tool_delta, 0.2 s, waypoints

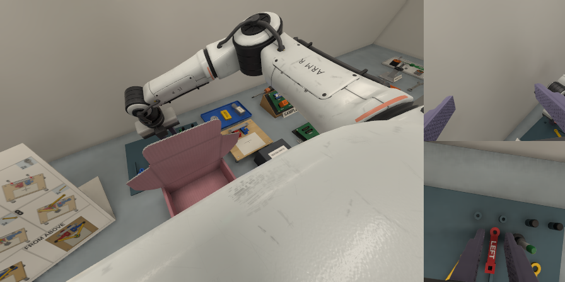R -171 482 361, 6 96 27, 90 -17 40, 32. L -425 -4 68, 11 28 95, 98 13 -15, 128. Base. Head -30 54. Camera 510, 0 81 58, 100 0 0

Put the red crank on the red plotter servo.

R500500500500500500468 L500500500 B500500500
